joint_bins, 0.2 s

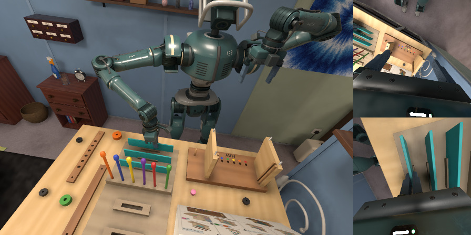R joints 76 75 -96 118 -98 65 -31, 373 -298 63, 5 16 -98, 97 -26 1, 5. L joints 139 31 -101 105 134 -94 72, 341 91 416, 0 0 -100, 0 100 0, 110. Torso joints 506. Base. Camera 858 -318 719, -71 15 -69, 13 99 9

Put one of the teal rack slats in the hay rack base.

137 128 137 134 138 143 131 0 128 128 128 128 128 128 128 255 128 128 128 128
